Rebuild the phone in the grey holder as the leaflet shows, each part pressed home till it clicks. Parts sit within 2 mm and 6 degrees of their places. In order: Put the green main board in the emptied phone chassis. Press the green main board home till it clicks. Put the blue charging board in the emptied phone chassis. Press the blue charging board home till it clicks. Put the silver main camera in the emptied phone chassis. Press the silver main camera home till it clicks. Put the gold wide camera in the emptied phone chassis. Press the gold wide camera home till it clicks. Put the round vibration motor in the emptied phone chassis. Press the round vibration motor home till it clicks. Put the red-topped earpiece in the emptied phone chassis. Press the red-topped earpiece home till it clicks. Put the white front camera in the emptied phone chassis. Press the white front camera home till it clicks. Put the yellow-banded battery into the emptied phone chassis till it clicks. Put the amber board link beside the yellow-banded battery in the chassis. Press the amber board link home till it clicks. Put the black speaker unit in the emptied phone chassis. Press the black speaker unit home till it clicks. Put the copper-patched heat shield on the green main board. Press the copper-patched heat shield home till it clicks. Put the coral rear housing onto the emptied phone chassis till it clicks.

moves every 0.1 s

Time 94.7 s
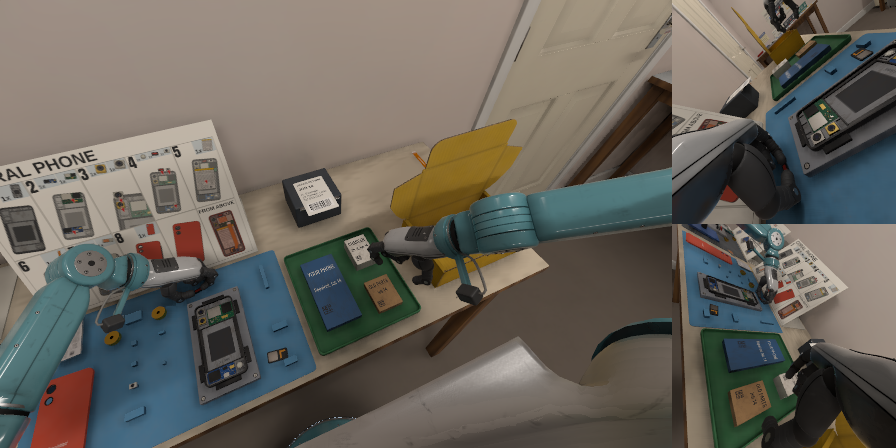C551 R528620323500600500415500552040t515509615i515585616m506543574e616544304 L425646324503600502420504440004t518467606i518440608m506457575e406593240 E477552

L500502499t500499498i500503498m500500497
L500501499t501497499
Li501503499m500500497
Li501504499m500500497
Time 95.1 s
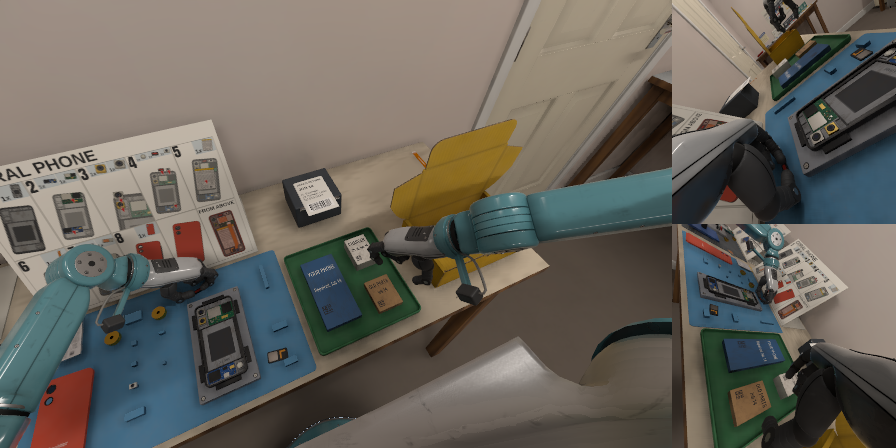C551 R528620323500600500415500552040t515509615i515585616m506543574e616544304 L425646324503600502420504440004t518467606i518440608m506457572e406593240 E477552

Lt500496498i501505498m500500497
Lt500495498i501506497m500500497
hold
L500498500m500500497
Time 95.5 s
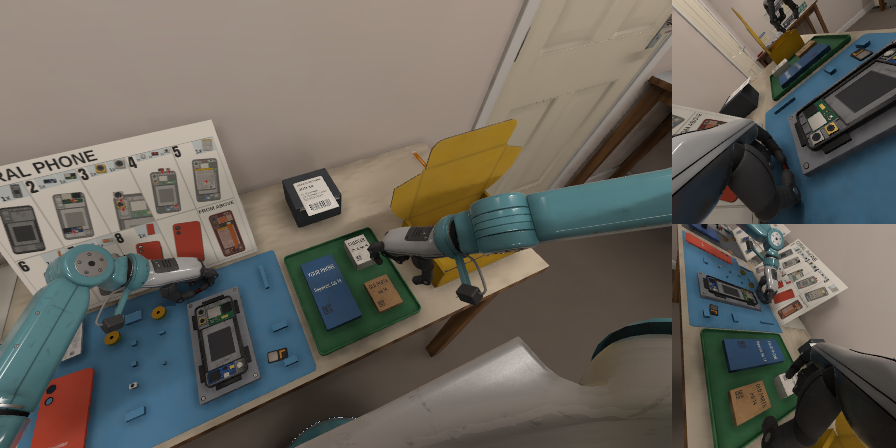C551 R528620323500600500415500552040t515509615i515585616m506543574e616544304 L425646324503600502420504440004t518467606i519440608m506456568e406593240 E477552

L500493499
L501487499501502500500m500500497
L502482499500504500500
L506478496500506500500m500499498
